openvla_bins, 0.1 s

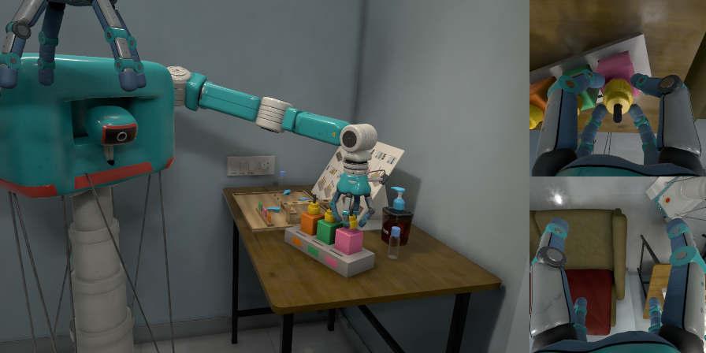R -193 -105 396, -3 97 26, 54 -20 82, 126, tips 0 -73 123, 72 0 123, 0 72 123, -72 0 123. L 222 113 963, -3 97 25, 88 15 -46, 44, tips 0 29 123, 29 0 123, 0 -29 123, -28 0 123. Base. Camera 1222, 3 -97 -26

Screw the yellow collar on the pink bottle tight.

128 128 128 128 128 128 255 128 128 128 128 128 128 128 128 128 128 128 128 127 128 128 130 86 117 89 128 128 128 128 128 128 128 128 128 128 128 128 128 128 128
